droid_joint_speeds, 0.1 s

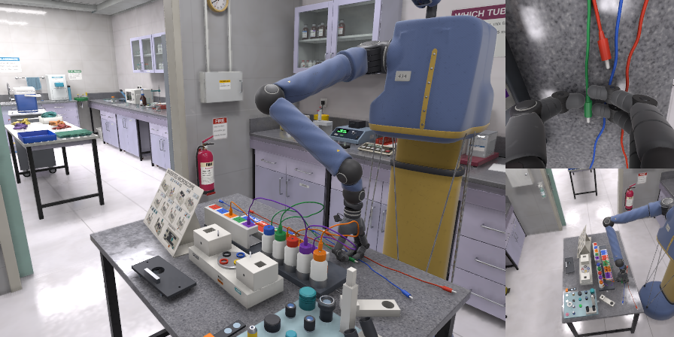R joints 75 20 -121 104 -57 -22 10, 555 -35 2, -1 1 -100, -95 33 1, 6, tips 0 -19 158, 15 6 160, -15 14 160. Torso joints 919. Base. Camera 1669 499 690, -71 -65 -27, -68 74 -1

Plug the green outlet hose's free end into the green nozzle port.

[0.00, 0.00, 0.00, 0.00, 0.00, 0.00, 0.00, 1.00, 0.000, 0.029, -0.014, 0.000, -0.021, -0.014, 0.000, -0.025, -0.010, 0.000, 0.000, 0.000, 0.00]
